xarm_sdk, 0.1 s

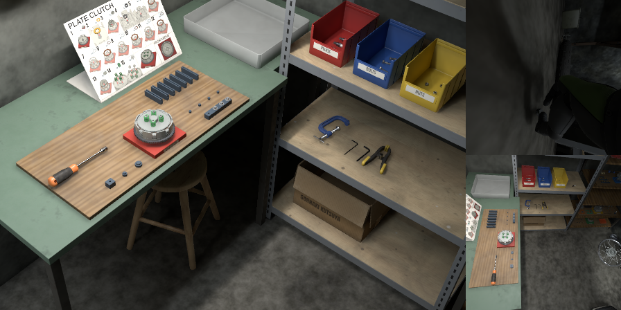R 365 -471 16, 44 -65 -62, 82 57 0, 8, tips 17 31 106, 18 63 108, 7 44 74, -10 40 66. Base. Camera 170 -115 2317, -71 14 -69, 16 99 4
arm.set_servo_cartesian([365.3, -470.7, 15.7, -179.8, 51.6, 124.7])
arm.set_gripper_position(67)
arm.move_thumb(17.1, 30.9, 106.3)
arm.move_index(17.7, 63.1, 107.9)
arm.move_middle(6.5, 43.7, 73.8)
arm.move_ring(-10.0, 40.4, 65.9)
base.move(0.0, 0.0, 0.0)

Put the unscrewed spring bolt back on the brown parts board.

arm.set_servo_cartesian([368.2, -474.5, 11.7, -180.3, 52.7, 124.4])
arm.move_thumb(17.2, 31.1, 106.3)
arm.move_index(17.3, 63.2, 108.0)
arm.move_middle(6.0, 43.8, 74.1)
arm.move_ring(-10.2, 39.8, 65.7)
